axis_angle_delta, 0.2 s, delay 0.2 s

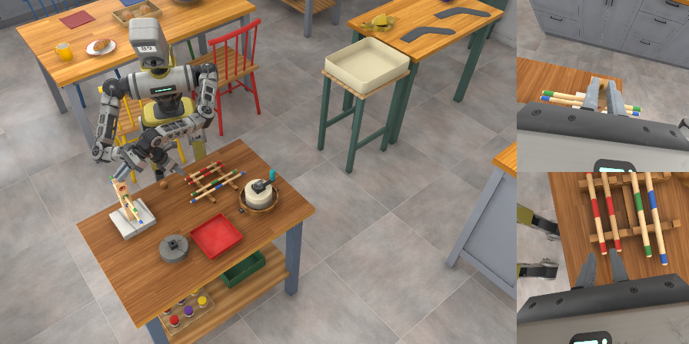R 413 6 857, -4 52 -85, 90 39 20, 24. L 578 -228 1060, 33 -78 -54, -92 -39 0, 14. Base. Camera 1860 61 2349, -66 14 -73, 24 97 -3

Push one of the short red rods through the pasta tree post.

right position: 0.1 1.8 -4.2; rotation: 0.02 1.00 0.00 0.2
left position: 0.1 0.0 -1.1; rotation: 0.87 0.50 0.03 1.5
base: 0.0 0.0 0.0
